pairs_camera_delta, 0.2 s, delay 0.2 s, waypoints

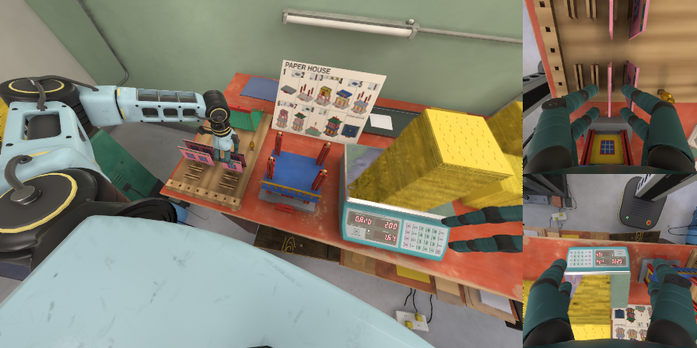R 361 102 256, 0 50 87, -98 -19 11, 112, tips 19 -66 131, 19 66 131, -19 66 131, -19 -66 131. L -122 -69 659, 0 50 87, 28 -83 48, 30, tips 19 23 131, 19 -23 131, -19 -23 131, -19 23 131. Base. Head 25 60. Camera 1469, 0 -50 -87

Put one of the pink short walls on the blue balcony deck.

R: position x=+0 y=+0 z=+0 rotation rx=+0.1 ry=+0.4 rz=+0.8 thumb thumb_x=+0 thumb_y=+0 thumb_z=+0 index index_x=+0 index_y=+0 index_z=+0 middle middle_x=+0 middle_y=+0 middle_z=+0 ring ring_x=+0 ring_y=+0 ring_z=+0 | L: position x=+0 y=+9 z=+15 rotation rx=+0.0 ry=+0.3 rz=+0.4 grip=-14 thumb thumb_x=+0 thumb_y=-8 thumb_z=+0 index index_x=+0 index_y=+8 index_z=+0 middle middle_x=+0 middle_y=+8 middle_z=+0 ring ring_x=+0 ring_y=-8 ring_z=+0 | base forward=+0 left=+0 turn_left=+0.0
